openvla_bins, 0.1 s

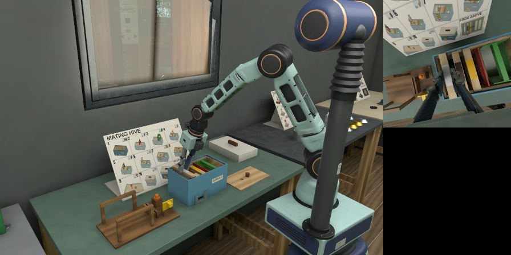R -33 171 1297, -27 82 50, 76 -14 64, 21. Base. Camera 760, 1 -94 -34

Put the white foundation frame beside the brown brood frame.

128 130 129 129 128 129 21 128 128 128
